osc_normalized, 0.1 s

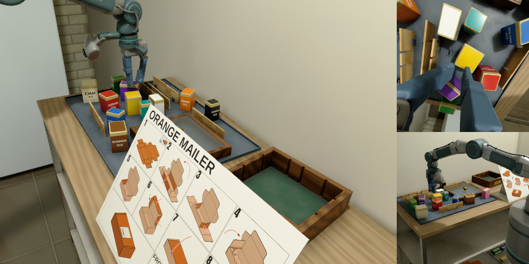R 720 317 113, 0 0 -100, -99 -14 0, 20. Base. Camera 470 -772 565, 38 77 -51, 91 -42 4

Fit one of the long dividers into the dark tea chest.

[0.007, -0.002, -0.005, 0.000, 0.000, 0.000, 0.57, 0.128, 0.018, 0.000]
